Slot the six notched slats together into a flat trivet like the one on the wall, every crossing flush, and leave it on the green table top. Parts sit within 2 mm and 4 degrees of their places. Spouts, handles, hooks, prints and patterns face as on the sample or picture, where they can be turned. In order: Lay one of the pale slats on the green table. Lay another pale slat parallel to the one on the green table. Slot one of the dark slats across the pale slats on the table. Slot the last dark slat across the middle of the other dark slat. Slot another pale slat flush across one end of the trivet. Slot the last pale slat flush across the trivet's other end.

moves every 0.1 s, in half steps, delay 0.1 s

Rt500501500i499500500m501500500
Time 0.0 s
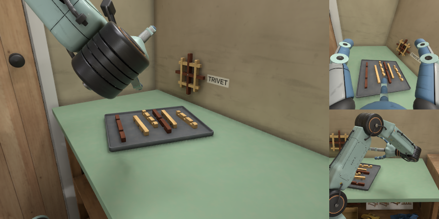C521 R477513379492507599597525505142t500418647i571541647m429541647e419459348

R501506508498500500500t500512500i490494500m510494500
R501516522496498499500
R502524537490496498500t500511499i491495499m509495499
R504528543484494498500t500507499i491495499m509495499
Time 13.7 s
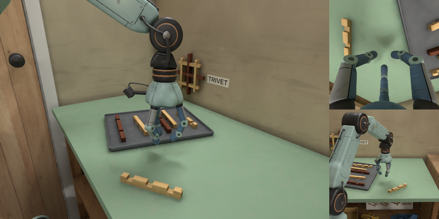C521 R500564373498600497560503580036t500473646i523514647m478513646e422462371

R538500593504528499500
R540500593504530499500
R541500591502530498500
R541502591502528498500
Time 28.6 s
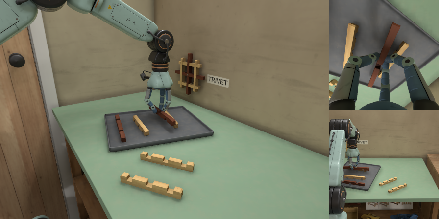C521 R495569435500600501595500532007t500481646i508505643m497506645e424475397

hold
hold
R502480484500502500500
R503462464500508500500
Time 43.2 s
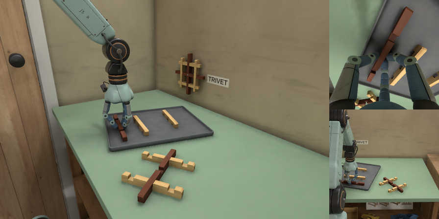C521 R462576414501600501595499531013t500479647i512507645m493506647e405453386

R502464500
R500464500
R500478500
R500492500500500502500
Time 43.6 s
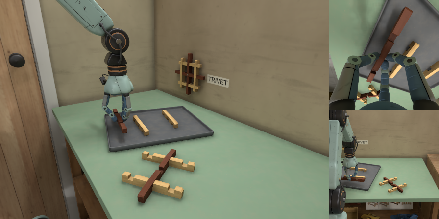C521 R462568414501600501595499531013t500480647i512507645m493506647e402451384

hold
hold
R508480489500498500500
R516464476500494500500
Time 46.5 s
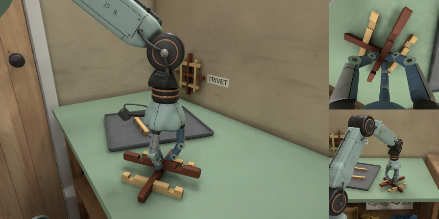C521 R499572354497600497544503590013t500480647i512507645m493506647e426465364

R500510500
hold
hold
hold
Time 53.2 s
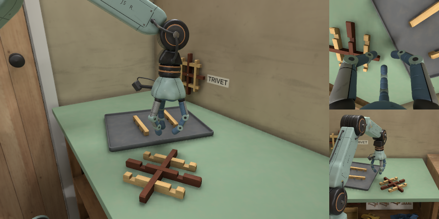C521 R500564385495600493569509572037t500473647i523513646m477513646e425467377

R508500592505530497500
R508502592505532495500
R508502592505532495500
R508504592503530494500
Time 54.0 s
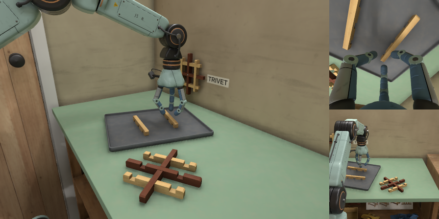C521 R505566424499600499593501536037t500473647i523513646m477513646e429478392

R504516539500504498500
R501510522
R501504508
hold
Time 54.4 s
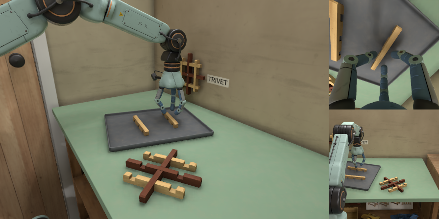C521 R506569433500600499595500532037t500473647i523513646m477513646e430484397

R500500500
R500500500
R500510500
R500524500502500500500
R500530500
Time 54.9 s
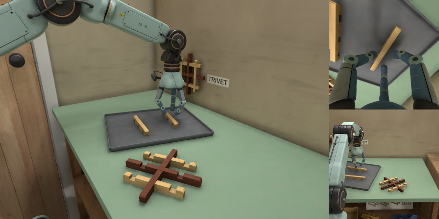C521 R506570434500600500595500532037t500473647i523513646m477513646e430484397

R502530500
R500518500
R500508500
R500502500500500498500
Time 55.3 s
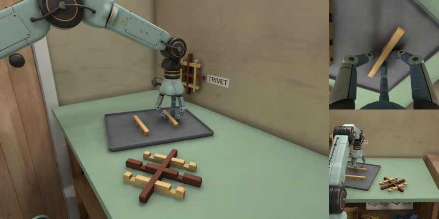C521 R506576434500600500595500532037t500473647i523513646m477513646e432486397

R500500500
hold
Rt500502500i498499500m502499500
Rt500505500i496498500m504498500
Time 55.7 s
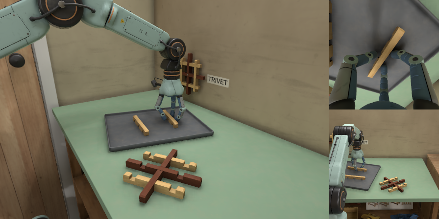C521 R506576434501600500595499532037t500473647i523513646m477513646e431486397

Ri496498500
Rt500505500i496498500m504498500
Rt500505500i496498500m504498500
Rt500505500i496498500m504498500
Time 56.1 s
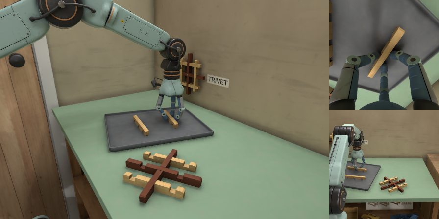C521 R506576434501600500595499532026t500479647i519511646m481511646e431486397

Rt500505500i496498500m504498500
Rt500501500i496497500m504497500
Rt500499500i495497500m500499500
Ri495497499m499500499
Ri494496499
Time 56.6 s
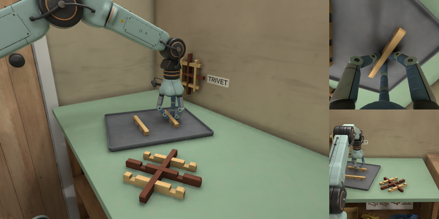C521 R506576434501600500595499532020t500481647i515509647m484509647e431486397

Rt500506498i496497498m506497498
hold
R500490500
R500476500i498497498m503497499
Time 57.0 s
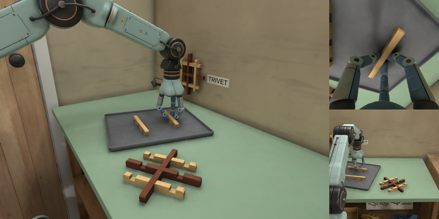C521 R506576434501600500595499532016t500482647i512508647m487509646e431486397

R500464500t500504498m502497499
R502460500i498496498
R500472500
R500490500
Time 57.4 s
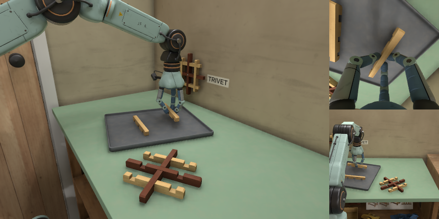C521 R506568434501600501595499532016t500482647i513508647m487509646e430483397

hold
hold
R502480486m502496499
R503464468500504500500
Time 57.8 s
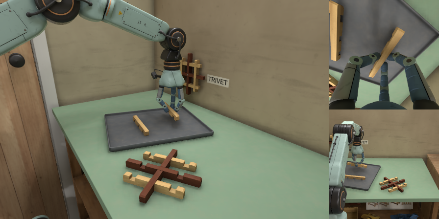C521 R506568434501600500595499532016t500482647i513508646m487508646e430483397

R503468440500512500500
R507484416500518500500
R509494402498524502500
R507498400498528502500
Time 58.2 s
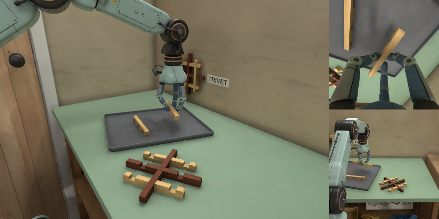C521 R507562419501600500598499522016t500481647i513508646m486508647e428476390

R507498400498528500500
R508500398498528500500
R508500398498528500500
R507500400498528502500
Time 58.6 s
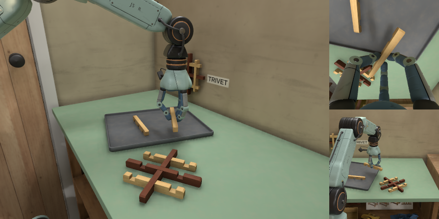C521 R508562397501600499600499501016t500481647i513508646m486508647e428471381

R507498402498528502500
R507500402498528500500
R508500398498530500500
R507500400498528500500
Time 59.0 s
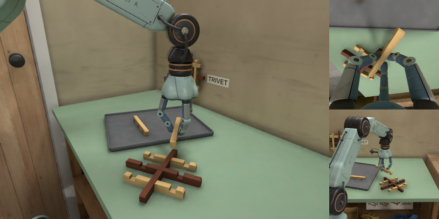C521 R509562375500600499598500480016t500481647i513508646m486508647e428469373

R507502402498526502500
R506506406498524502500
R506518422498518500500
R505530442498510500500
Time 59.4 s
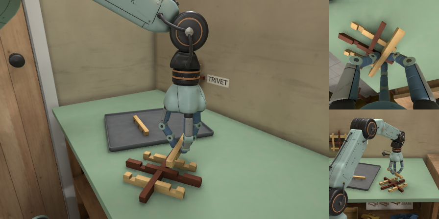C521 R510563354499600498592500461016t500481647i513508646m486508647e430469364

R503536468
R502534484
R501522496
hold
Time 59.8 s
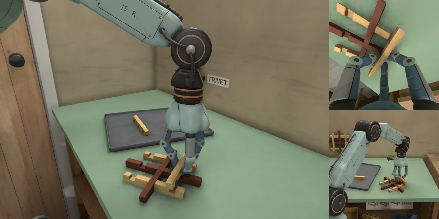C521 R511570348499600497591500459016t500481647i513508646m486508647e433472360

hold
hold
R498502500500498500500
R498506498498496500500
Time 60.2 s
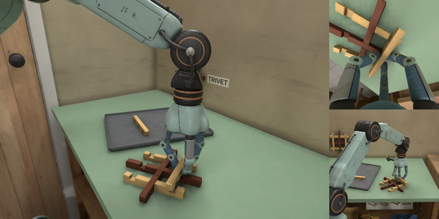C521 R511570348499600497591500459016t500481647i513508646m486508647e433473360

R500508498
R500510500
R500510500
R500510500
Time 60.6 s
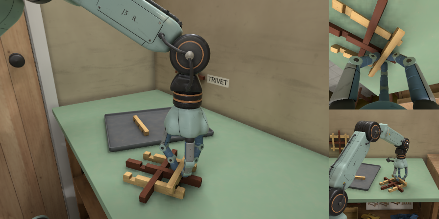C521 R510572347499600496592499461016t500481647i513508646m486508647e433473360

hold
hold
R498502500
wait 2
Rt500503499i499498499m502498499
Rt500501500i500499500m501499500
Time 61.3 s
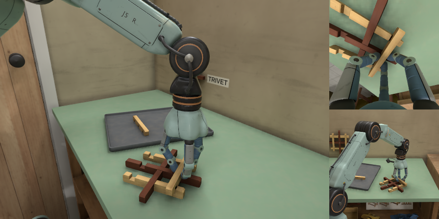C521 R510573347499600496592499461016t500482647i513507646m487508647e433473360

Rt500499500i501501500m499501500
Rt500497500i503502500m497501500
Rt500495500i505502500m495502500
Rt500491499i510505500m490505500
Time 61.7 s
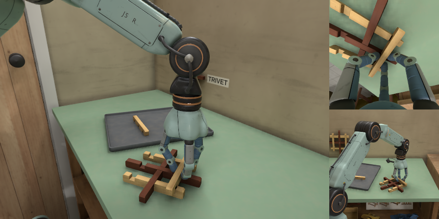C521 R510573347499600496592499461020t500479647i514509646m485509646e433473360

Rt500494499i508504500m492504500
Rt500497500m495503500
hold
Rt500501500
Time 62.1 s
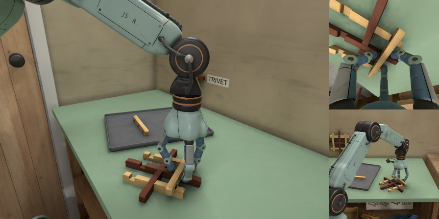C521 R510573347499600496592499461037t500473647i523513646m477513647e433473360

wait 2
R502486500504500503500
R500474500507500507500
R494472501508500511500
R485478504510500512500
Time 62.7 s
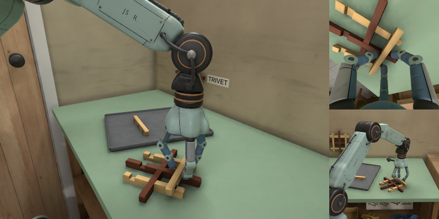C521 R510570347497600499592503461037t500473646i523513646m477513647e433473360

R481490503508500511500
R481502503507500509500
R490510502
R496514501
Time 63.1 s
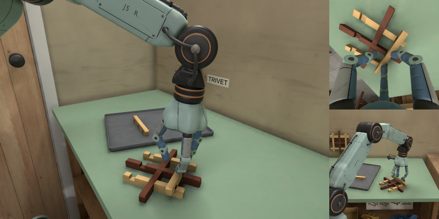C521 R506568348489599505591512461037t500473646i523513646m477513647e434474358

R500516502
R500520500
R500524500
R500526500i500503501m500503501
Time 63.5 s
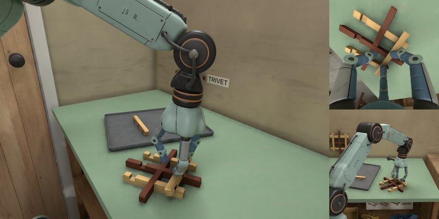C521 R506570349489599505591512461035t500473646i523511646m477511646e434474358

R498526502i501503502
R498532502m499503502
R498538502i501504503m499504503
R496540501i500505503m498505504
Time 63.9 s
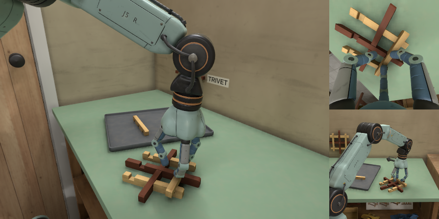C521 R506571348490599505592511461034t500473646i523511645m478511644e435475358

Ri500506503
Ri502506503m497505504
R498526500m495505504
R498524500501500504500i505506503m494505504
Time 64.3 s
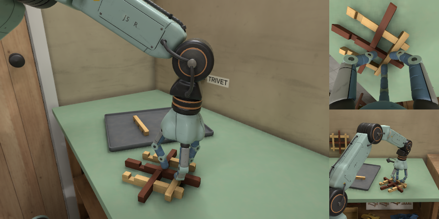C521 R506573349490599505592511461031t500473646i519512645m481512645e435475358

Ri506506504m492506505
R498522500i507507504m491506505
R498510500i508507504m490506505
R496498499m489506505
R487494494i509506503m488506504
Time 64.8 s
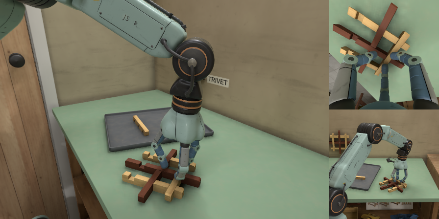C521 R506573349489599505591512461034t500473646i521515647m480514647e435475358

R475494490i506503502m490504503
R470496487i501498499
R468498487i496495498m498499500
R468500487m504496498
